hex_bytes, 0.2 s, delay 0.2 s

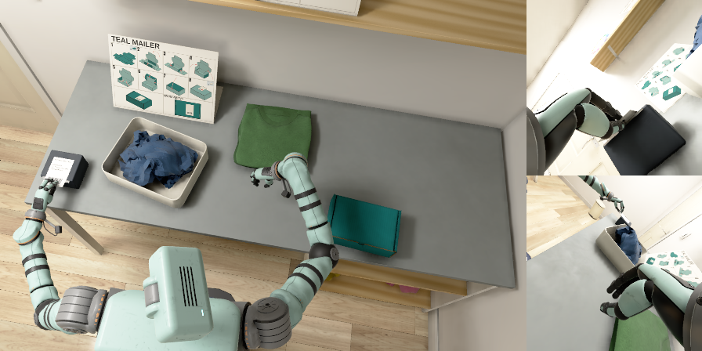R 63 1355 613, 0 100 0, -95 0 31, 18, tips 12 24 105, 18 54 105, 3 55 105. L -671 1414 624, 13 50 86, -7 87 -49, 0, tips 13 -35 103, 18 -43 106, 4 -44 105. Base. Camera 1496, 5 90 43, 100 -5 0

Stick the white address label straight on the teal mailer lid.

8137FC7F5800800800C6F80080080080080080080080080080175D6F0800800800FFF800800800800800800800800800801800803
